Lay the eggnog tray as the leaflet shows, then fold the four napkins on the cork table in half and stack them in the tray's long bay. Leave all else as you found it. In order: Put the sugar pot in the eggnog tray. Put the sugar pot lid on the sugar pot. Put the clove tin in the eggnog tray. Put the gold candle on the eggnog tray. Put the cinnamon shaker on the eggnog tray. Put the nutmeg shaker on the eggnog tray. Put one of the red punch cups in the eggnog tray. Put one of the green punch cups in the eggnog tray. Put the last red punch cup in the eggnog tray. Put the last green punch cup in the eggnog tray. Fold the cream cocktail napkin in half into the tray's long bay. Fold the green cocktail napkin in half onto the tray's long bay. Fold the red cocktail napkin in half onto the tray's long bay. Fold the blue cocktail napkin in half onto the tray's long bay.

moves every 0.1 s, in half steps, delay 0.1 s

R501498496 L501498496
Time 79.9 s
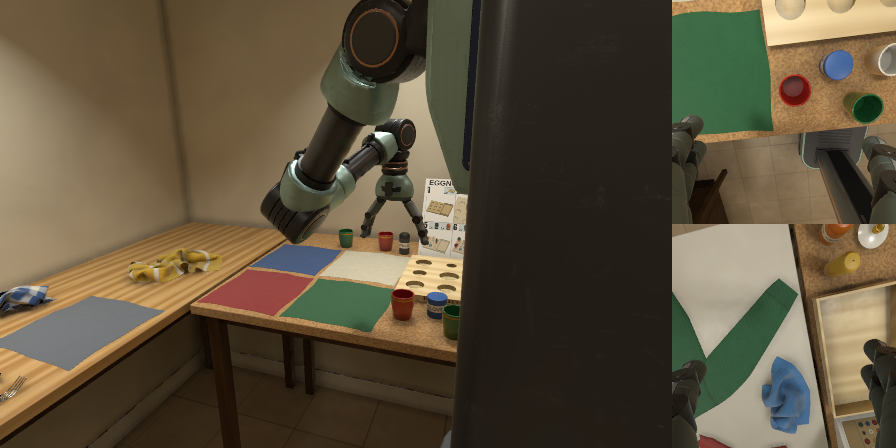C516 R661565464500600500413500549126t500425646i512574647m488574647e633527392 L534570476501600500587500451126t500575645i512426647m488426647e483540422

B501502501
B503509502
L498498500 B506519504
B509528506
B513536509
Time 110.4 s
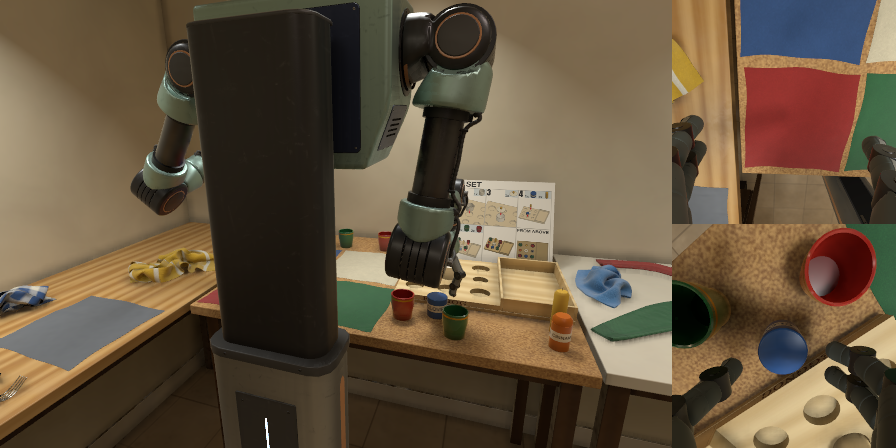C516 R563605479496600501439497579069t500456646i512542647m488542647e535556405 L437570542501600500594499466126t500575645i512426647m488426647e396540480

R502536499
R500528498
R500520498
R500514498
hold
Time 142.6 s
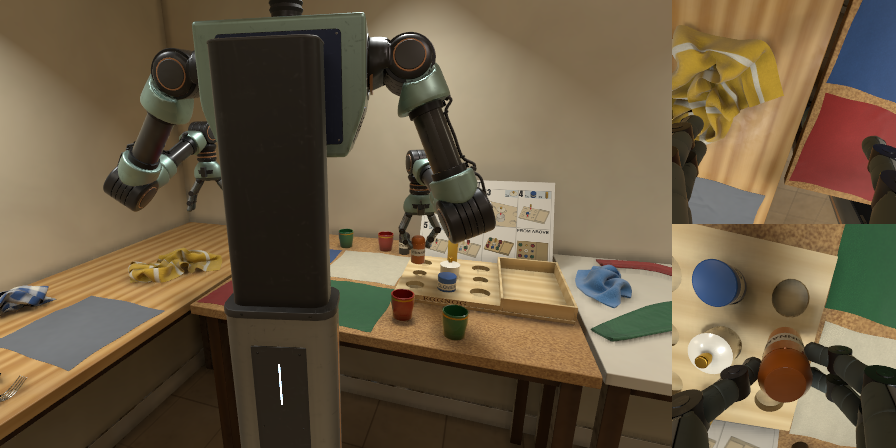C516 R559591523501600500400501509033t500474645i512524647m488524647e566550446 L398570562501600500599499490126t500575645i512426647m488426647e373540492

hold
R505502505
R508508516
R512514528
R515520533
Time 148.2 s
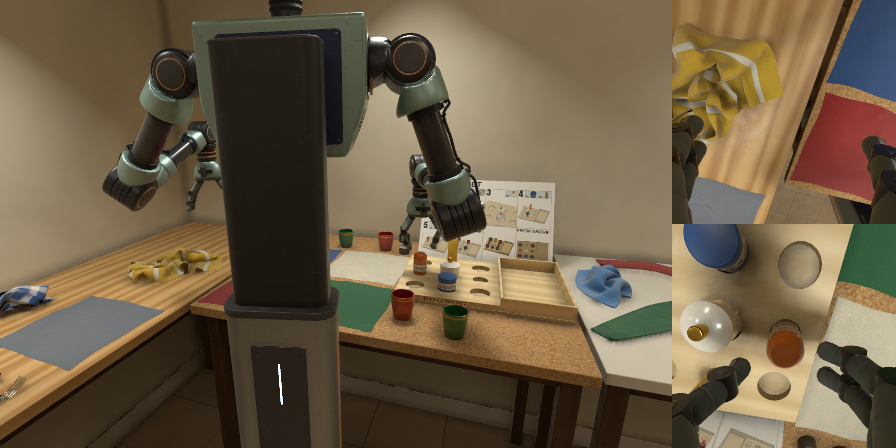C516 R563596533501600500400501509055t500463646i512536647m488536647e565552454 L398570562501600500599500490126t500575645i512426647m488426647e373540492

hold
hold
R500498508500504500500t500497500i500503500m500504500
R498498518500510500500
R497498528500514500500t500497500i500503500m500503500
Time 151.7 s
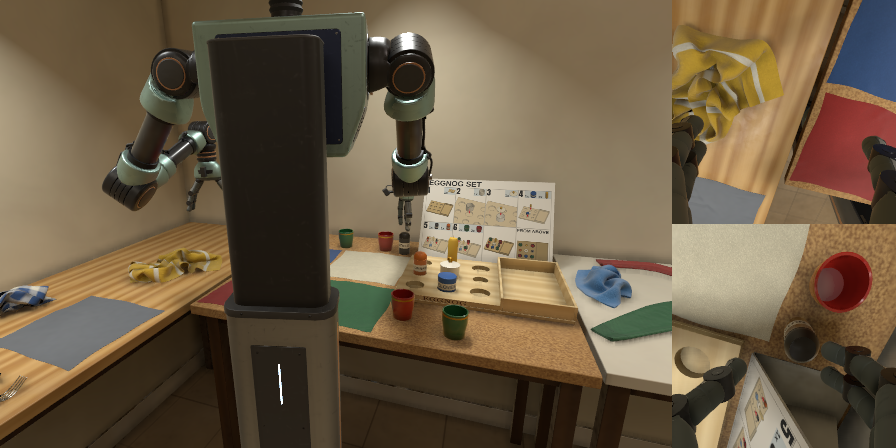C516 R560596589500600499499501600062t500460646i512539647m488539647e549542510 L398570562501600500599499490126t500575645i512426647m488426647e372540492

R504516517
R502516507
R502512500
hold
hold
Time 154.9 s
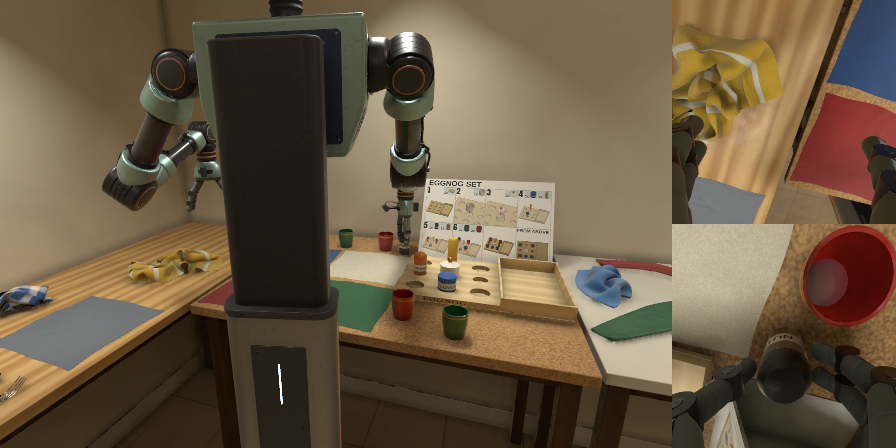C516 R560611593500600499499501600044t500469646i512530647m488530647e549537515 L398570562501600500599499490126t500575645i512426647m488426647e372540492

Rt500505500i500494500m500495500
Rt500505500i500494500m500495500
Rt500501500i500498500m500495500
Rm500495500
Rt500503499i500497499m500499499
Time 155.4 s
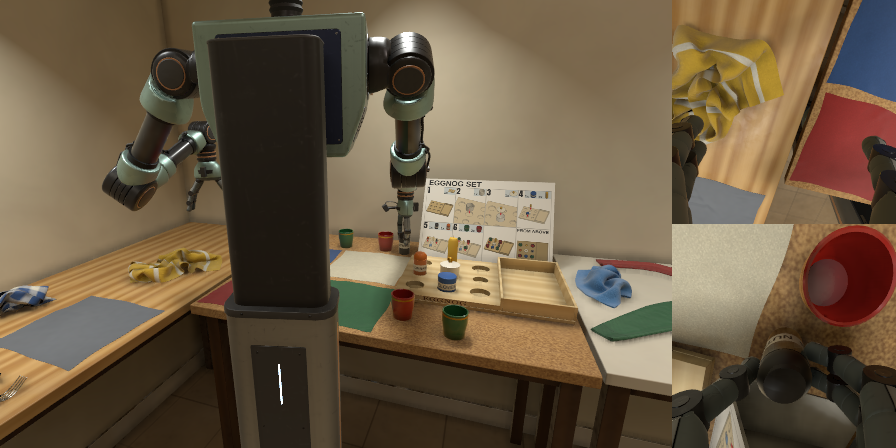C516 R560611593500600499499501600035t500473646i512525647m488524647e549537515 L398570562501600500599499490126t500575645i512426647m488426647e372540492

Rt500508498i500494498m500497499
Rt500509497i500494498
Rt500508498m500496499
hold
Ri500493498
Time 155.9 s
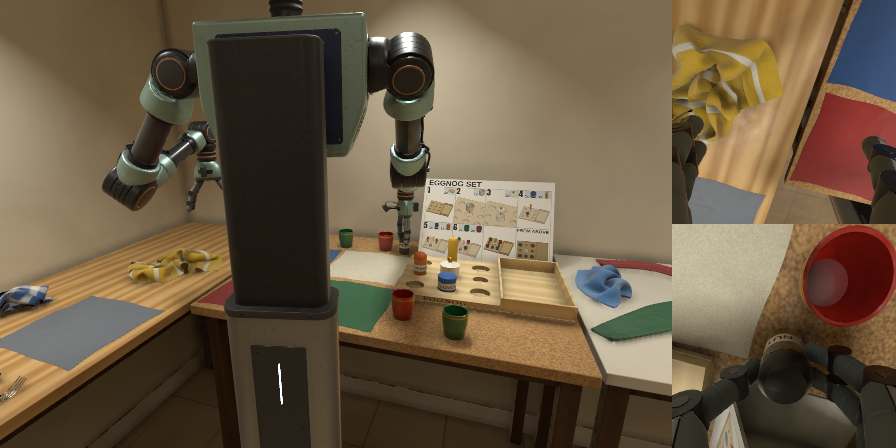C516 R560611593500600499499501600033t500474645i512524647m488524647e549537515 L398570562501600500599499490126t500575645i512426647m488426647e372540492

Rm500495498
hold
Rt500508498m500495499
R501492496
R501482496
R500470494
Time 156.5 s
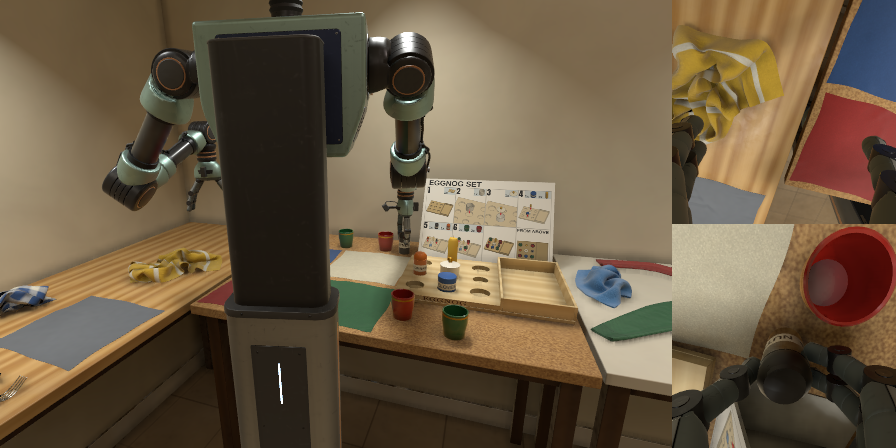C516 R560610592500600499499501600033t500474645i512524647m488524647e548537515 L398570562501600500599499490126t500575645i512426647m488426647e372540492

R500460492t500509498
R502458484i500492498m500494498
R505464472500498500500t500510497
R508474461500494500500
R511486455500486500500
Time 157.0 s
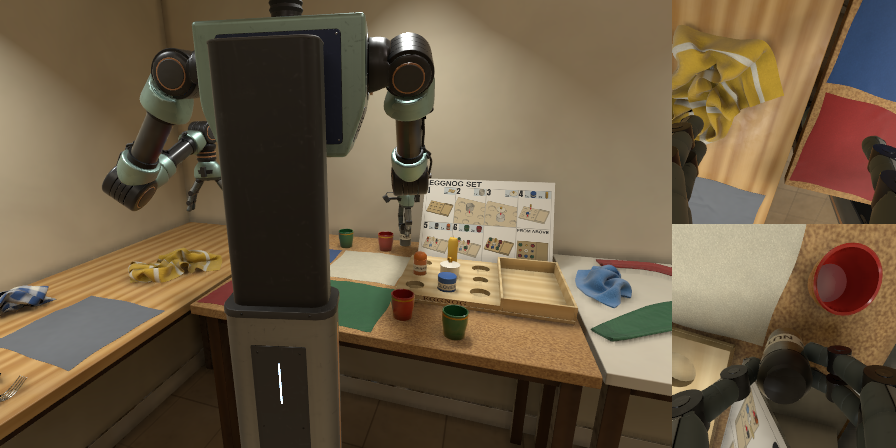C516 R561601588501600500497500600033t500474645i512524647m488524646e549541510 L398570562501600500599499490126t500575645i512426647m488426647e372540492

R514494454500480500500
R514496452500476500500
R517498455500472502500
R523498456498470501500
R528498462498470500500
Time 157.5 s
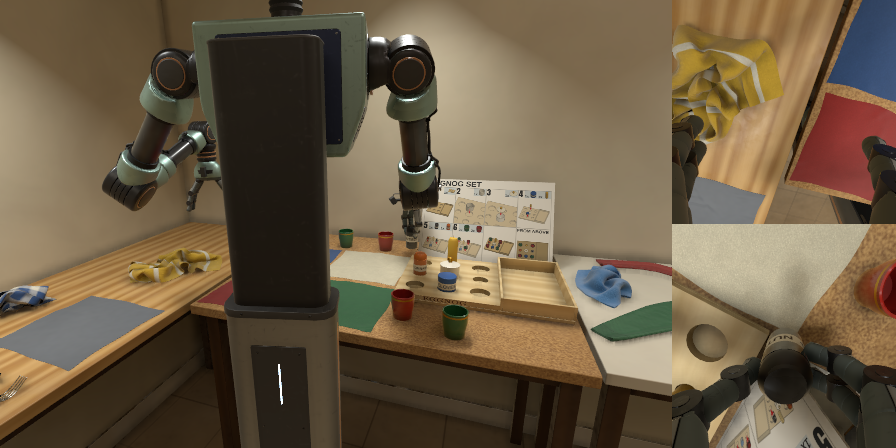C516 R565600576500600500476500597033t500474645i512524647m488524646e553548498 L398570562501600500599499490126t500575645i512426647m488426647e372540492

R534498463500468500500
R537498468500466500500
R542498473500468500500
R542498480500470500500
R544498480500470500500
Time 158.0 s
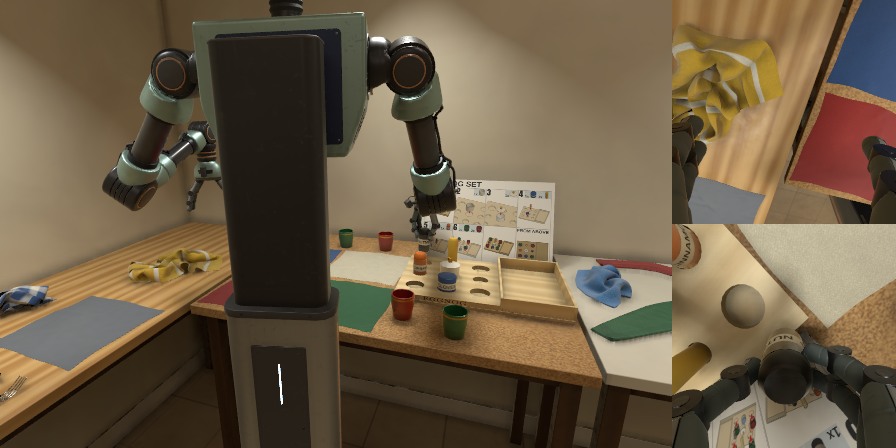C516 R574600568501600500448501586033t500474645i512524647m488524646e561549490 L398570562501600500599499490126t500575645i512426647m488426647e372540492

R544498480500472500500
R546498483500476500500
R546496481500480500500
R544498480500486500500
R544498482500492500500
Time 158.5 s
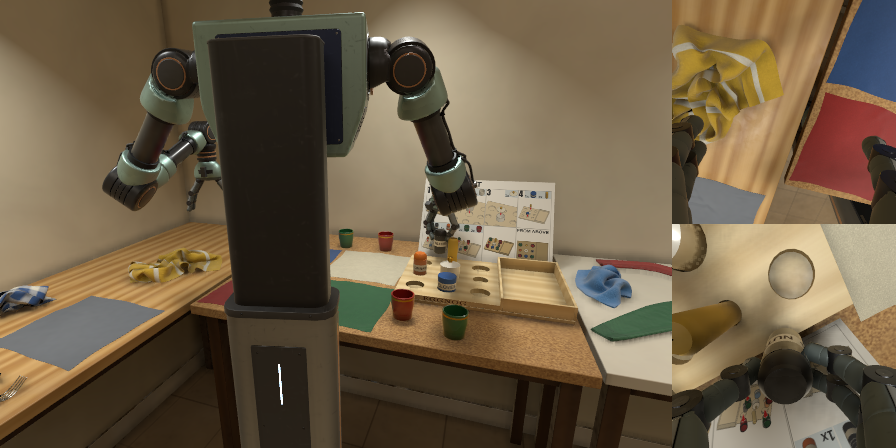C516 R586600563500600500430501571033t500474645i512524647m488524646e571547486 L398570562501600500599499490126t500575645i512426647m488426647e372540492

R544498482
R544498482
R546498481
R544496480
R544496480
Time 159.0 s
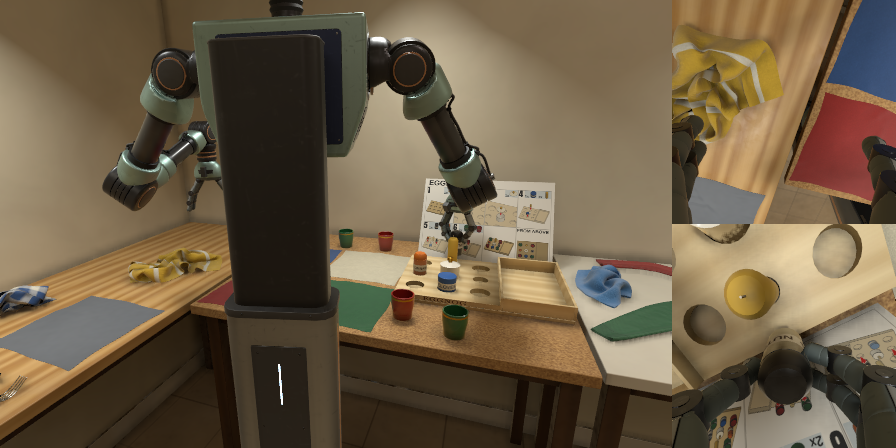C516 R599600559500600499428501570033t500474645i512524647m488524646e580543482 L398570562501600500599500490126t500575645i512426647m488426647e372540492

R543498478
R539498475
R534498469
R528496462
R517496457
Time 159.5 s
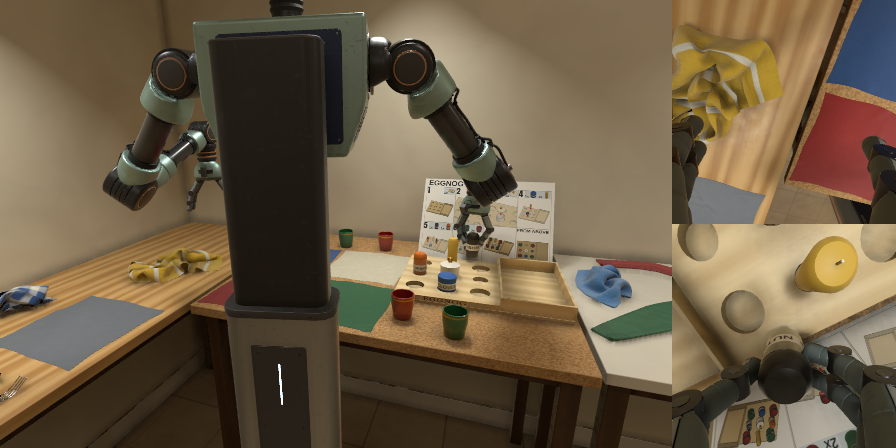C516 R609600552500600499429501570033t500474645i512524647m488524646e588538476 L398570562500600500599500490126t500575645i512426647m488426647e372540492

R510498451
R502498451
R494496451
R487496451
R487496453
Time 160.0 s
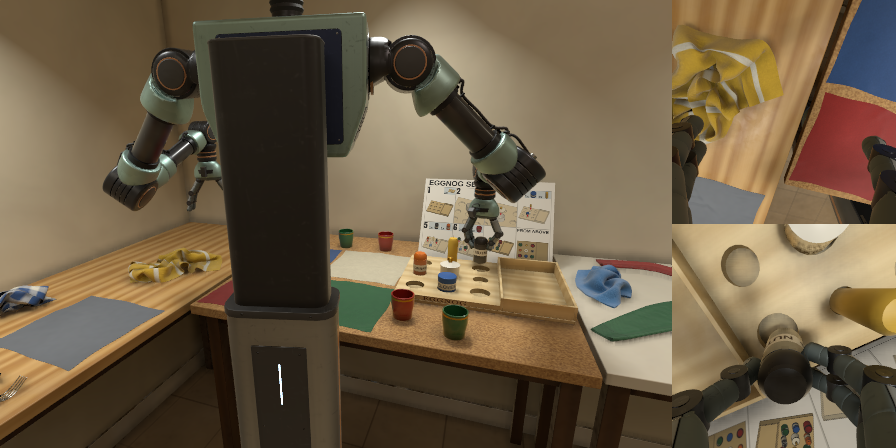C516 R611600540501600500428501570033t500474645i512524647m488524646e596533463 L399570562500600500599500490126t500575645i512426647m488426647e372540492

R487498453
R487498451
R485498451
R487496451
R487496453
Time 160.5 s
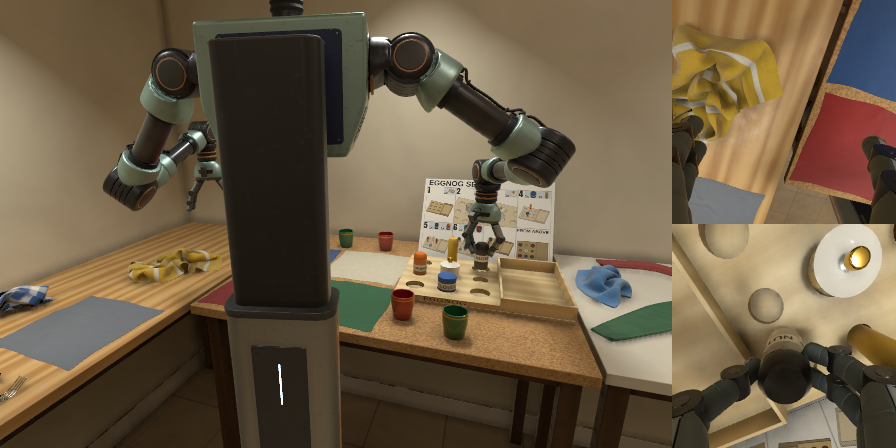C516 R607600527501600500429501570033t500474645i512524647m488524646e603523451 L399570562500600500599500490126t500575645i512426647m488426647e373540492

R486498455
R489502460
R491508471
R494512482
R498512491
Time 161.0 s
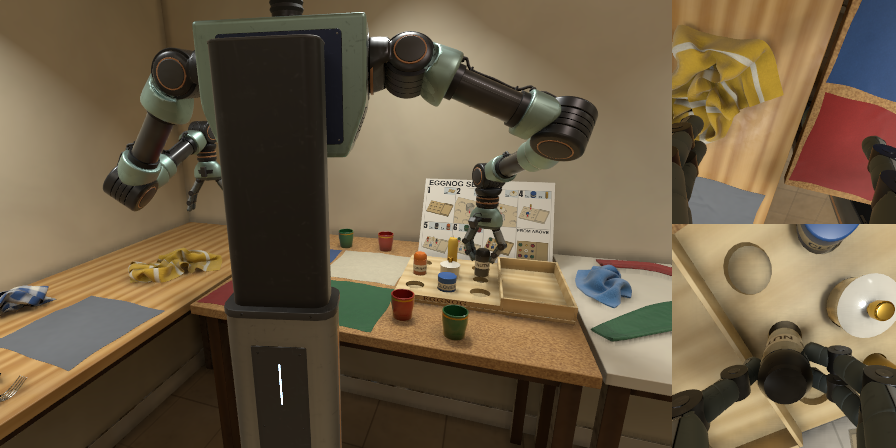C516 R604601517501600500429501570033t500474645i512524647m488524646e610509446 L399570562500600500599500490126t500575645i512426647m488426647e373540492

R499508496
hold
hold
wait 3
R498498500
hold
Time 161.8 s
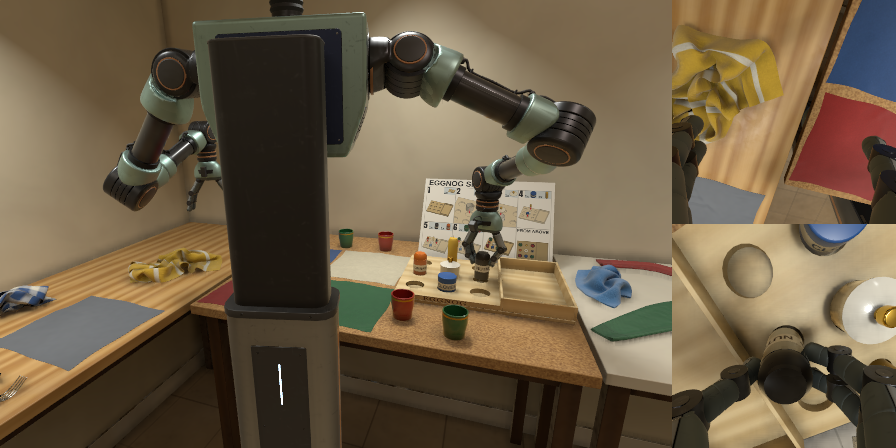C516 R604603517500600499429501570033t500474645i512524647m488524646e609511445 L399570562500600500599500490126t500575645i512426647m488426647e373540492

hold
hold
R499504498
R498510500
R498512500
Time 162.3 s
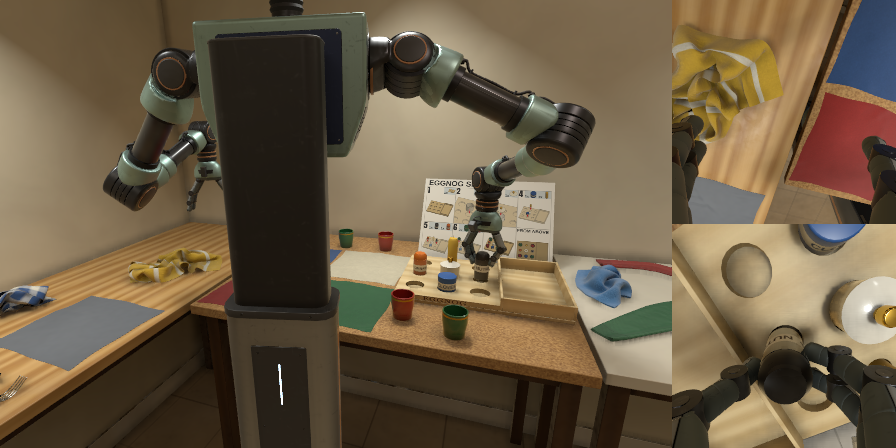C516 R604603517500600499429501570033t500474645i512524647m488524646e608513445 L399570562500600500599500490126t500575645i512426647m488426647e373540492

R499512498
R499512498
R499510498
R499504498
hold
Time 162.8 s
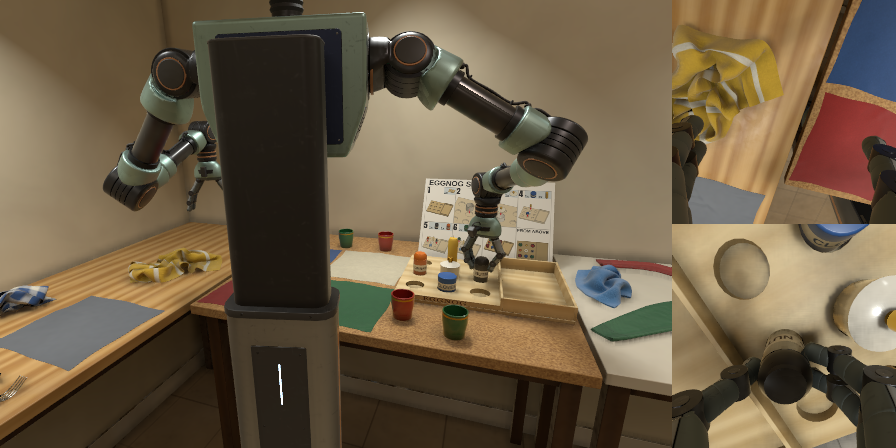C516 R604607517500600499428501570033t500474645i512524647m488524646e604518444 L399570562500600500599500490126t500575645i512426647m488426647e373540492

hold
Rt500505499i500496499m500496499
Rt500499500i500499500m500499500
Rt500498500i500502500m500502500
Rt500498500i500503500m500503500
Rt500497500i500504500m500505500
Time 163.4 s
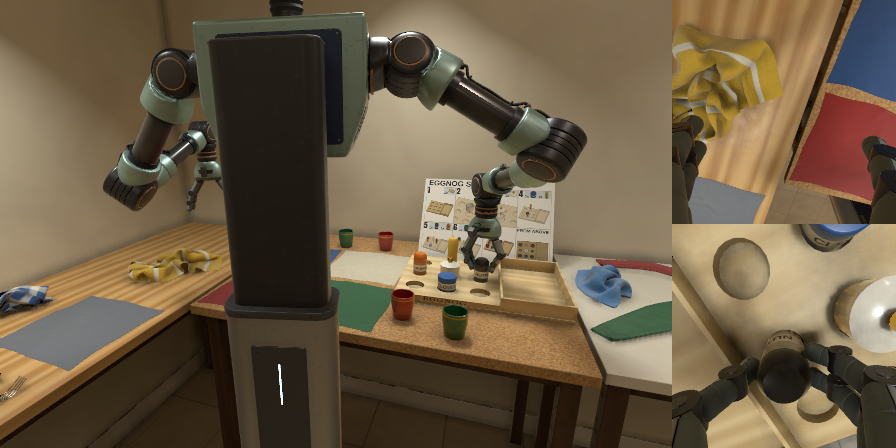C516 R604608517500600500428501570036t500472646i512525647m488525647e604519444 L399570562500600500599500490126t500575645i512426647m488426647e373540492

Rt500493500i500508500m500508500
Rt500492500i500509500m500509500
Rt500493500
hold
hold
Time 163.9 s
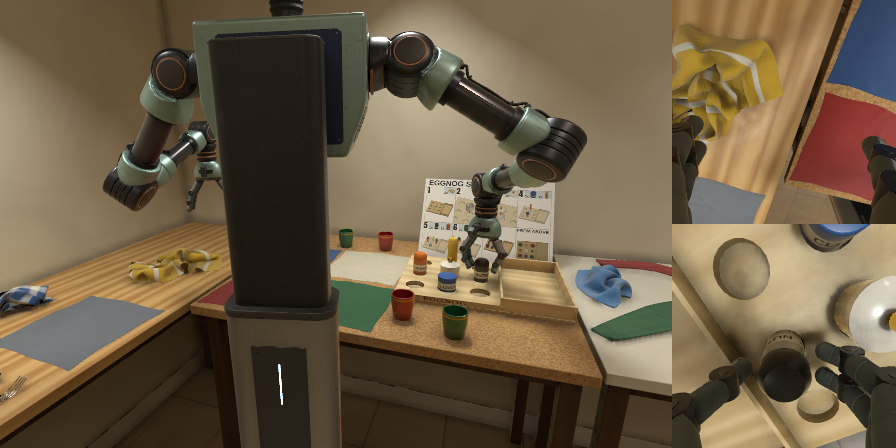C516 R604607517500600499428501570053t500464646i512535647m488534646e604519444 L398570562500600500599500490126t500575645i512426647m488426647e373540492

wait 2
R500496500
R500488500
R499480498
R499472498
R500466498
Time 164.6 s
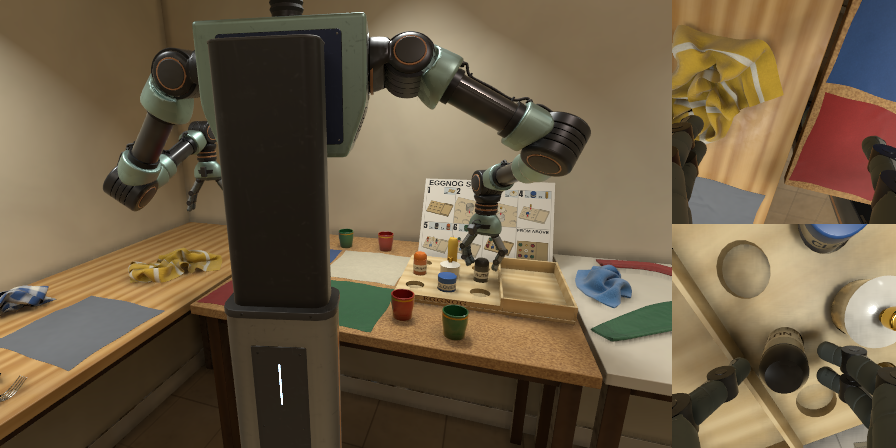C516 R604605517500600499428501570055t500463646i512535647m488535646e606516444 L399570562500600500599500490126t500575645i512426647m488426647e373540492

R500462498
R500464498
R499470498
R499478498
R496488499
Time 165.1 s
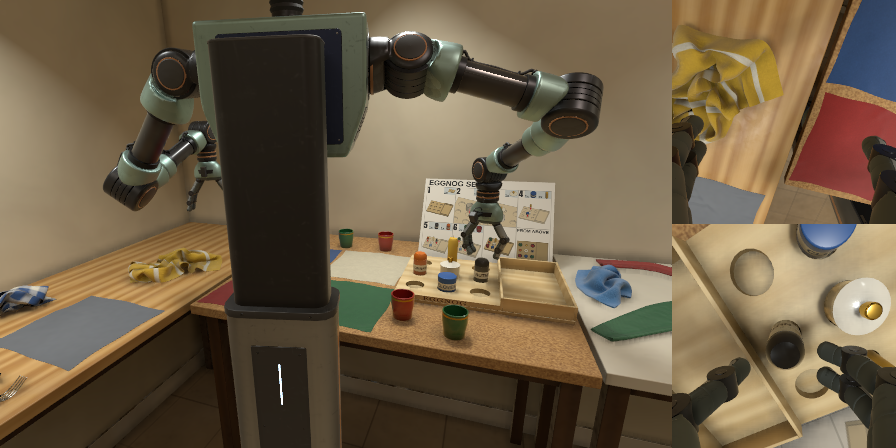C516 R604596517501600500428501570055t500463646i512536647m488535646e614498449 L399570562500600500599500490126t500575645i512426647m488426647e373540492

hold
hold
R501498496
hold
hold
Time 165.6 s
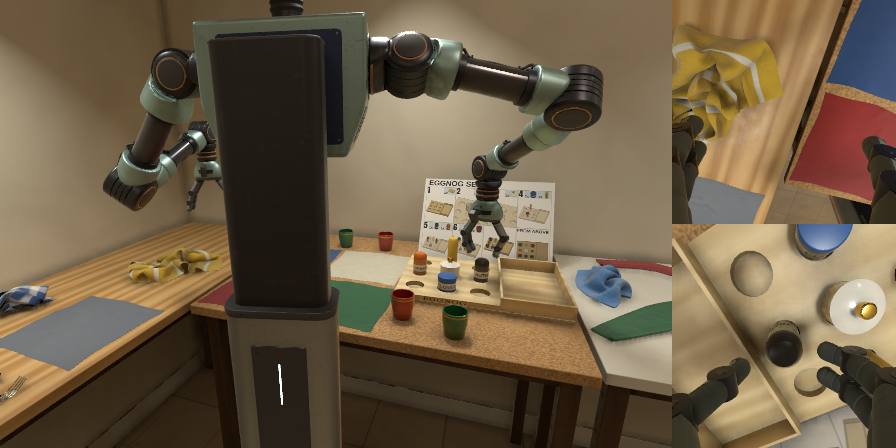C516 R604596517500600500429501570055t500463646i512536647m488535646e616495451 L399570561500600500599500490126t500575645i512426647m488426647e373540492

R491498502500498500500t500492500i500508500m500509500
R480498505500496500500t500488500i500513500m500513500
R467498510500494500500
R457496516500490500500
R445496521502486500500
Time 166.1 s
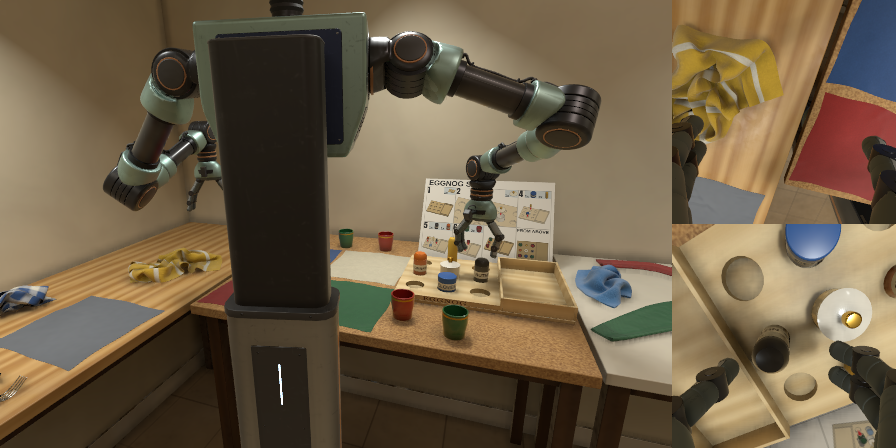C516 R599596519500600499426501567077t500452646i512547647m488547647e612504448 L399570561500600500599500490126t500575645i512426647m488426647e373540492

R436496525500480498500
R427498529500476498500
R421496534500472500500
R423496536500472500500
R424498541500472500500
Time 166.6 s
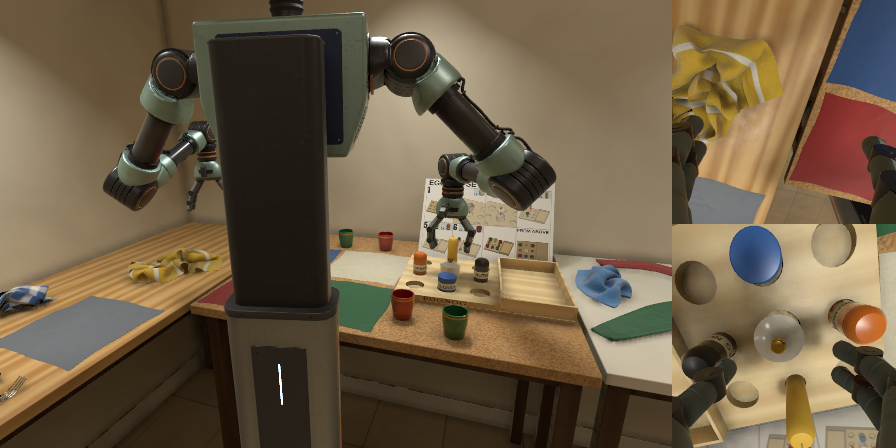C516 R581595528501600500413501550080t500451646i512548647m488548646e593533448 L398570562500600500599500490126t500575645i512426647m488426647e373540492

R426500547500474500500
R433500553500480500500
R443500562500488500500
R452500566
R461502573
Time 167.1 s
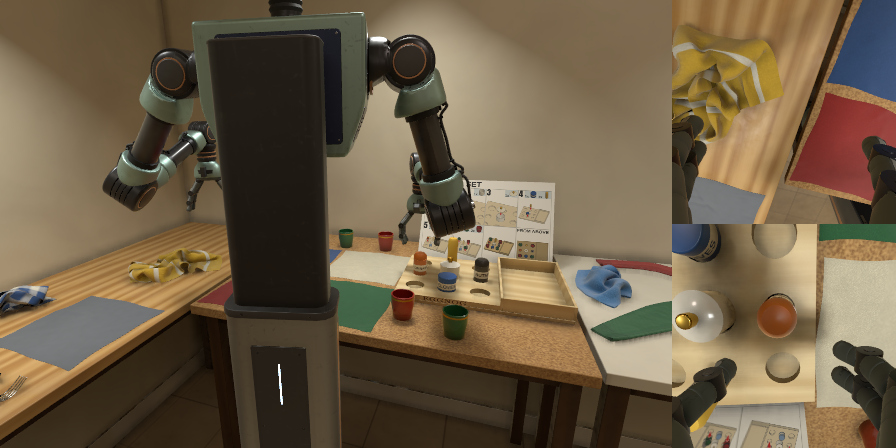C516 R563595543500600499406501533080t500451646i512548647m488548646e563553463 L398570562501600500599500490126t500575645i512426647m488426647e373540492

R466502578
R474502580
R477502583
R479502583
R480502580
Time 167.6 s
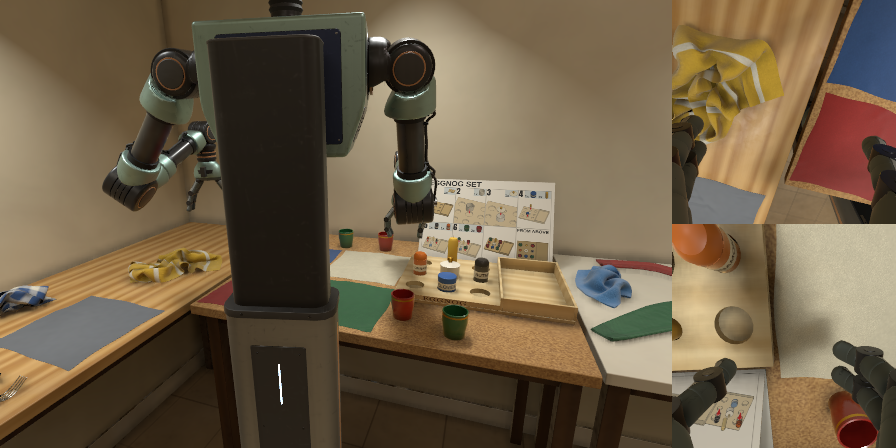C516 R555596565500600499406501533080t500451646i512548647m488548646e547554486 L398570562501600500599500490126t500575645i512426647m488426647e372540492

R478502579
R479502577
R481500576
R483500568
R484500562
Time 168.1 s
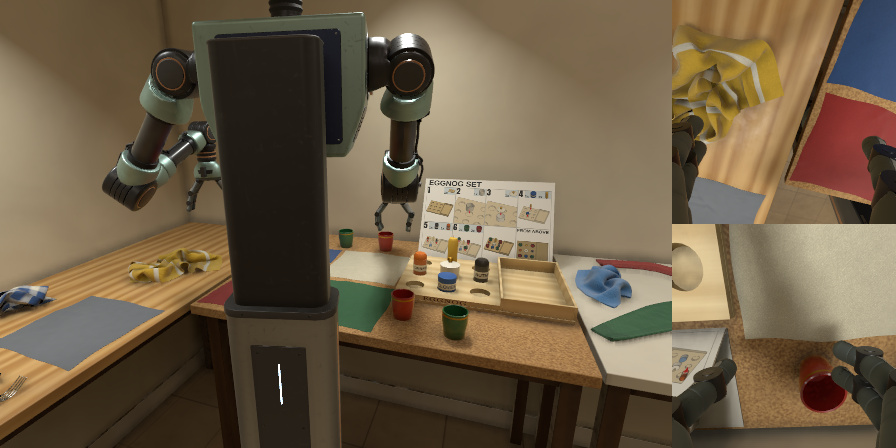C516 R549597587501600499406501534080t500451646i512548647m488548646e542545506 L398570562501600500599499490126t500575645i512426647m488426647e372540492

R486500554
R488500547502498500500
R490500539
R492502531
R494504525
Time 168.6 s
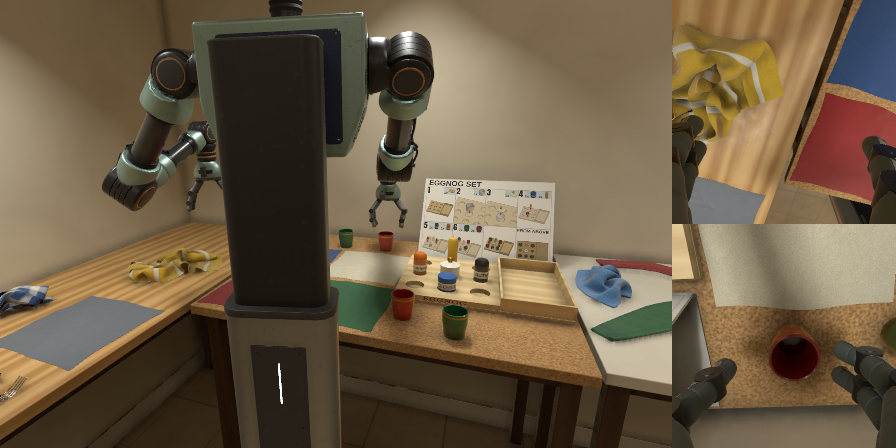C516 R545598600501600499406501533080t500451646i512548647m488548646e540533520 L398570562501600500599499490126t500575645i512426647m488426647e372540491

R497508514
R501508504
hold
hold
hold
hold
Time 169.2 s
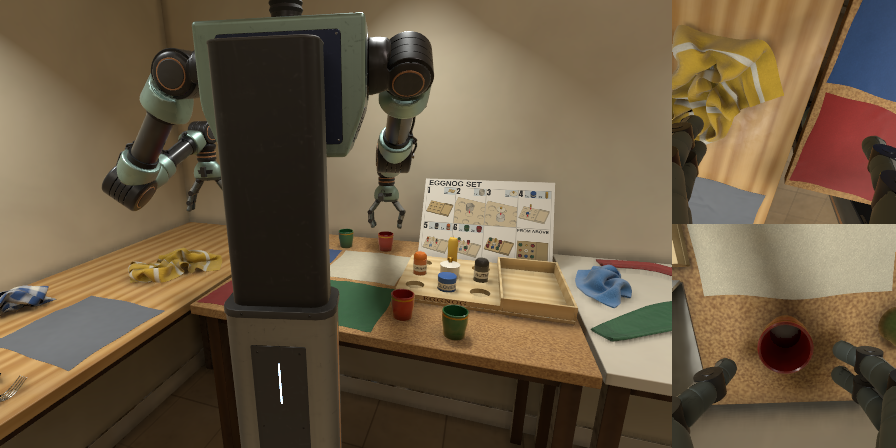C516 R545600604501600500406501533080t500451646i512548647m488548646e540528525 L398570562501600500599499490126t500575645i512426647m488426647e372540491

R501498496
R501504496 L500502498
R501516496e500516502 L500516498e505520503
R501530496e500534502 L501532496e503538503
R501542496e500542502 L503542497e503548503
R500540500e499538504 L500540498e503546503
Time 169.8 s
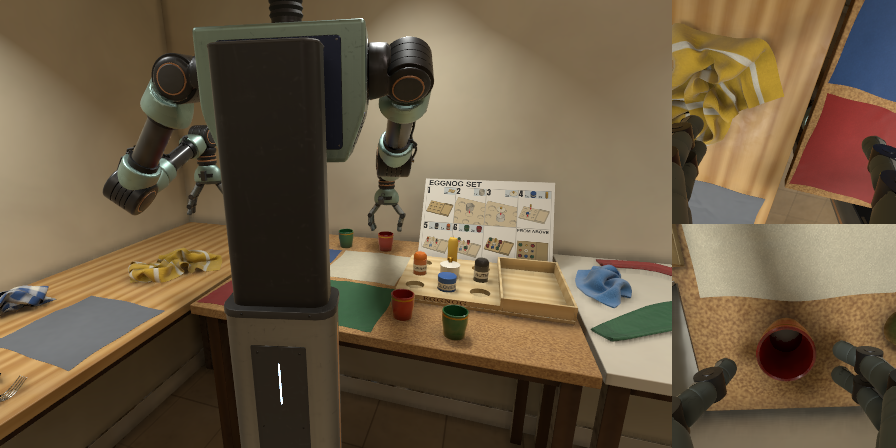C516 R545604603501600500406501533080t500451646i512548647m488548646e540532525 L398574561501600500599499490126t500575645i512426647m488426647e372544491

R500532498e500534502 L500532498e503538505
R501516496e500520502 L500516498e503522505
hold
hold
hold
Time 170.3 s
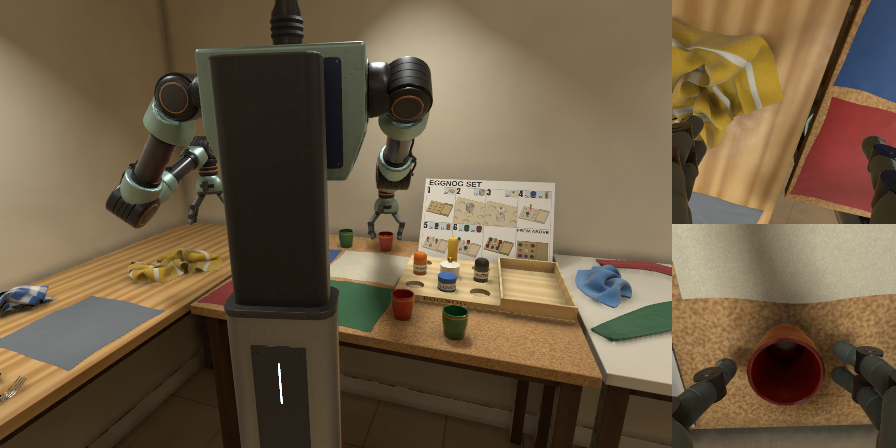C516 R545611603501600500406501533080t500451646i512548647m488548646e540540525 L398581562501600500599499490126t500575645i512426647m488426647e372551492

hold
Rt500502500i500499500m500498500
Rt500506500i500496500m500495500
hold
Rt500504500i500495500m500495500
Ri500495500m500495500
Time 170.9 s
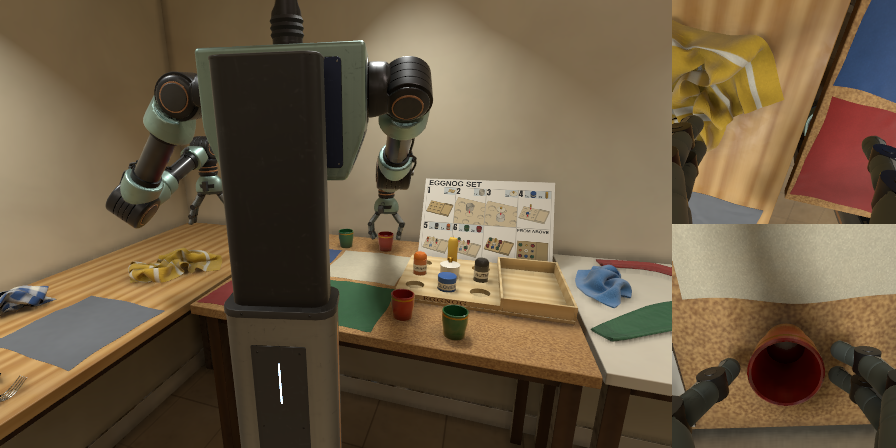C516 R545611603501600500406501533073t500455646i512546647m488545646e540540525 L398581562501600500599499490126t500575645i512426647m488426647e372551492

Rt500504500i500495500m500495500
Rt500504500i500495500m500495500
Rt500504500i500495500m500495500
Rt500505500i500495500m500495500
R500498498t500505500i500495500m500495500
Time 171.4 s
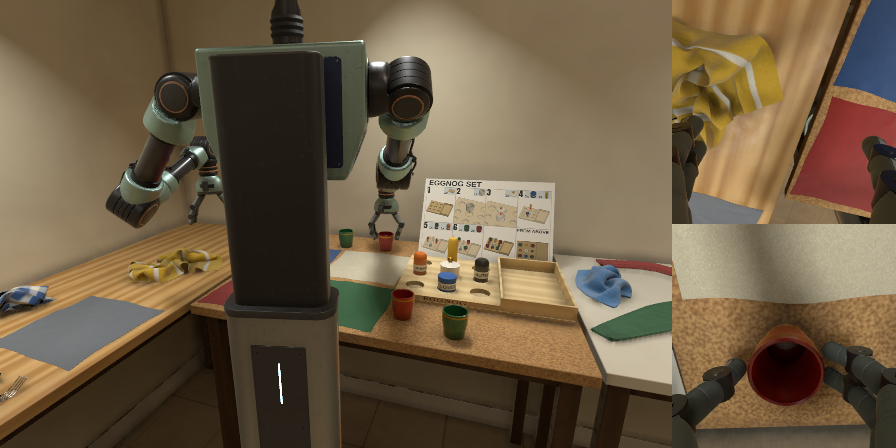C516 R545611603501600500406501533062t500460646i512539647m488538646e540540525 L398581562501600500599499490126t500575645i512426647m488426647e372551492

Rt500505500i500495500m500495500
Rt500505500i500495500m500495500
Rt500505500i500495500m500495500
Rt500500499i500495500m500501500
Rt500503499i500498499m500498499
Rt500507499i500496499m500495499
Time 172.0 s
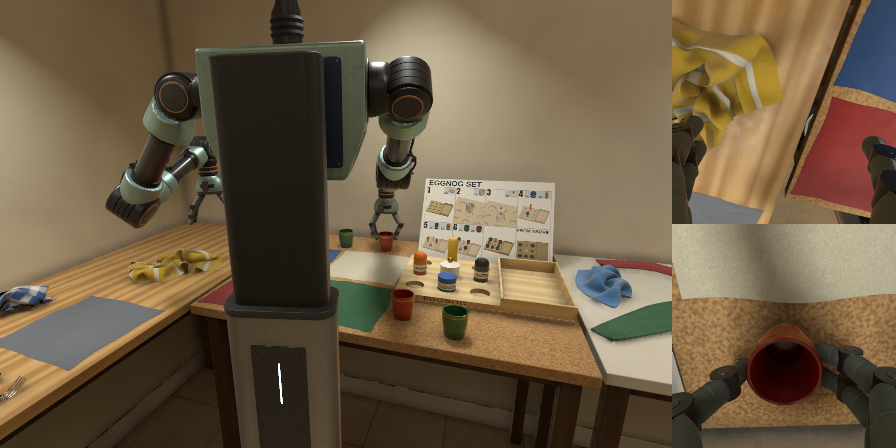C516 R544611603501600500406501533051t500465646i512533647m488534647e540539525 L398581562501600500599499490126t500575645i512426647m488426647e372551492

Rt500511498i500494498m500493499
hold
Ri500493499m500493499
hold
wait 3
R503498497
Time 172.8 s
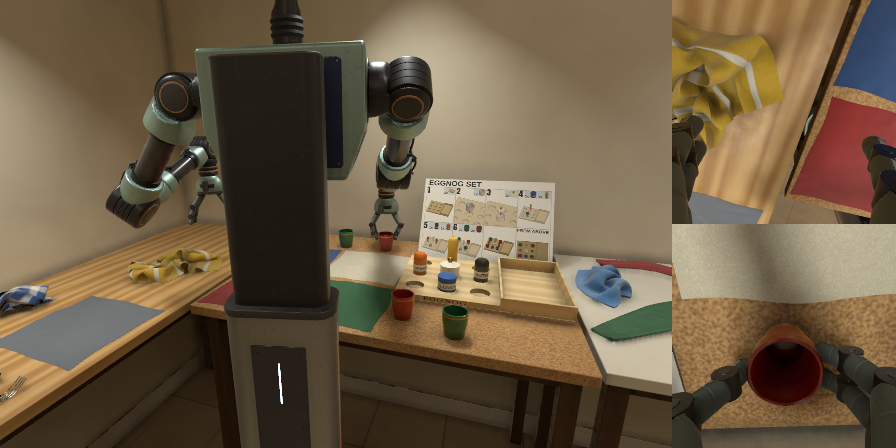C516 R545611603501600500406501533049t500467645i512533647m488533646e540539525 L398581562501600500599499490126t500575645i512426647m488426647e372551492

hold
hold
R501488494
R502476492
R503462488
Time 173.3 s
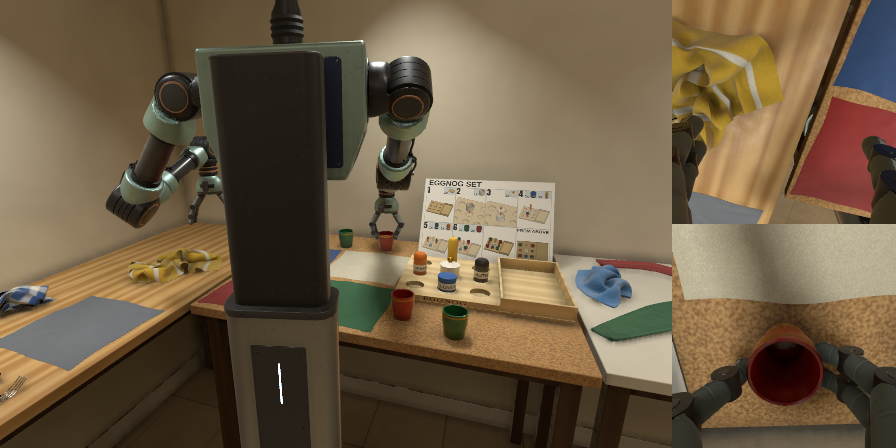C516 R545610603500600500406501533049t500467645i512533647m488533646e540540524 L398581562501600500599499490126t500575645i512426647m488426647e372551492

R504454483
R513460464
R526470447
R533484436
R535492433
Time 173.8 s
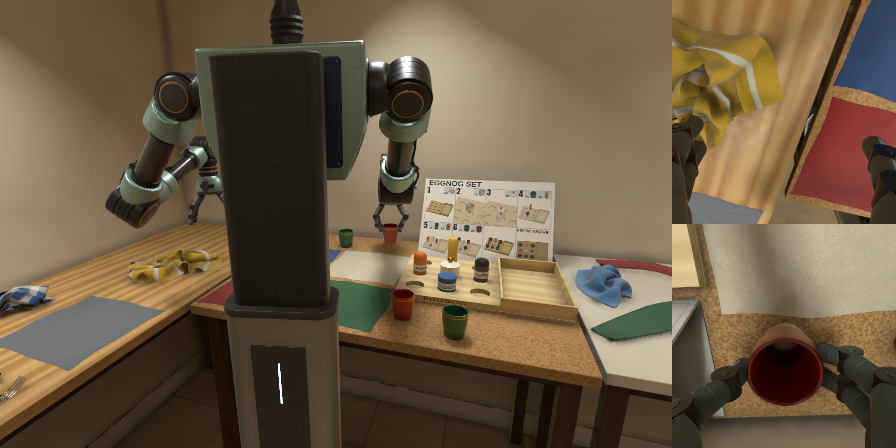C516 R549601594501600500406501533049t500467645i512533647m488533646e541548516 L398581562501600500599499490126t500575645i512426647m488426647e372551492

R540498430
R542498432
R547498437
R553498443500502500500
R562498450500504500500
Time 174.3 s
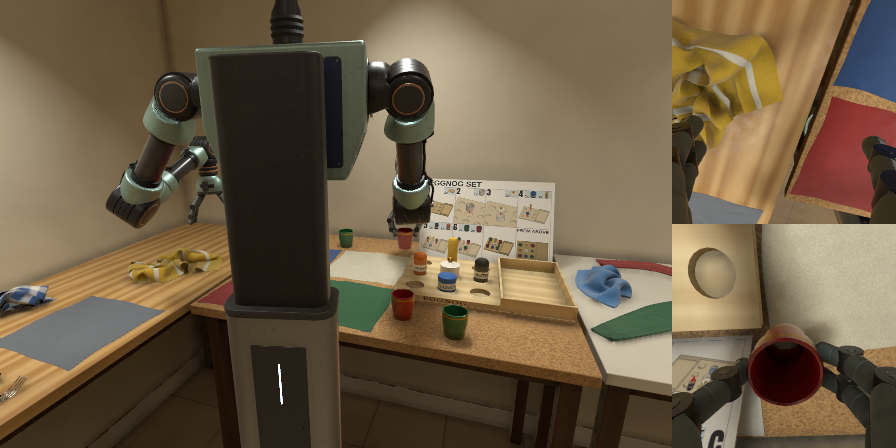C516 R560600577501600500406500533049t500467645i512533647m488533646e549558501 L398581562501600500599499490126t500575645i512426647m488426647e372551492

R568498459500504500500
R573498465500506500500
R573500471498506500500
R573500473498506500500
R573498473500506500500
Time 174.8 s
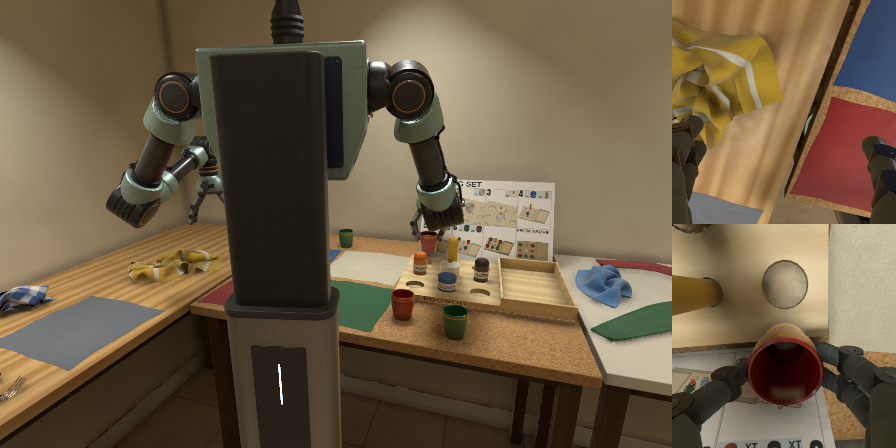C516 R578601567501600500407501537049t500467645i512533647m488533646e566558490 L398581562501600500599499490126t500575645i512426647m488426647e372551492

R573496471500506500500
R573498471500506500500
R573498471500506500500
R573498471500506500500
R566498473500504500500
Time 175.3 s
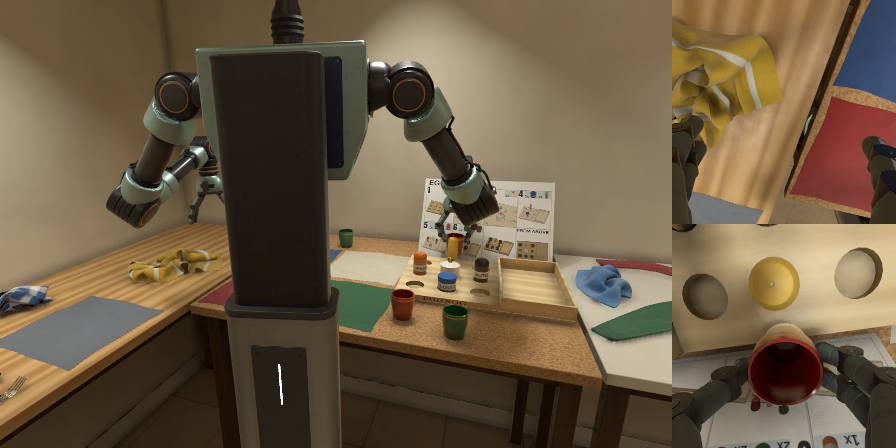C516 R599600560500600500410501543049t500467645i512533647m488533646e583552483 L399581562501600500599499490126t500575645i512426647m488426647e372551492

R561496472500504498500
R550496467500510498500
R536498464502516500500
R522498462502522500500
R510498461500530500500
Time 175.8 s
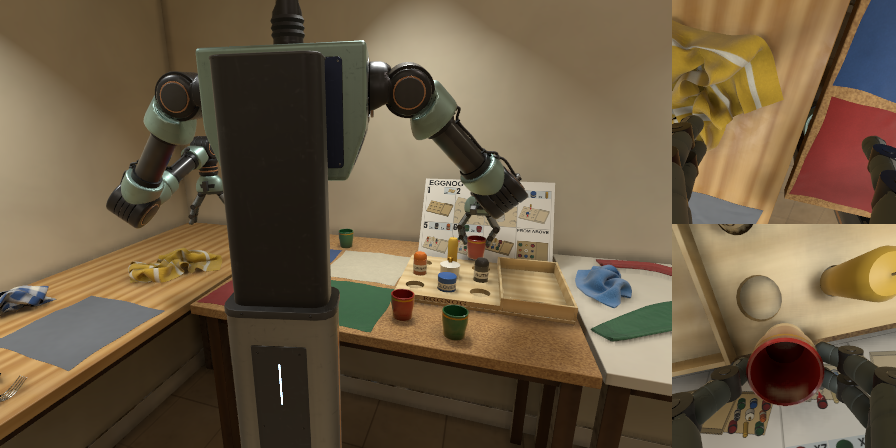C516 R612601551501600500414500552049t500467645i512533647m488533646e594545475 L399581562500600500599500490126t500575645i512426647m488426647e373551492

R501496463500532500500
R496496466500532500500
R494498466500534500500
R492498465500534500500
R494502467500528500500
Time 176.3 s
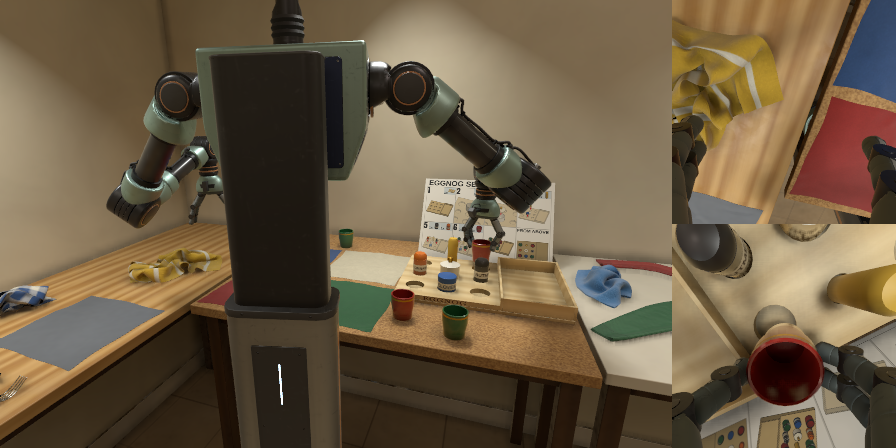C516 R612601542501600500434501575049t500467645i512533647m488533646e600539464 L399581562500600500599500490126t500575645i512426647m488426647e373551492

R496508474500522502500
R498510483500514502500
R498510493500508500500
hold
hold
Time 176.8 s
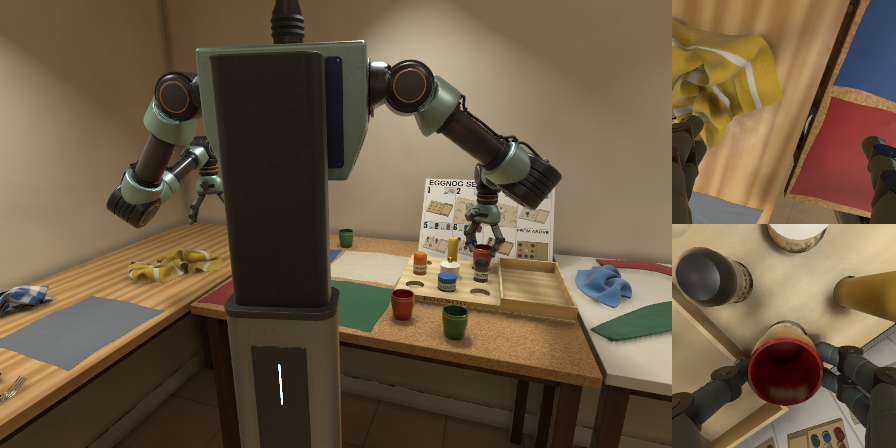C516 R611603538500600500446500584049t500467645i512533647m488533646e603536459 L399581562500600500599500490126t500575645i512426647m488426647e373551492

hold
R500504498
R500510498
R499514498
R498512500
R498512500
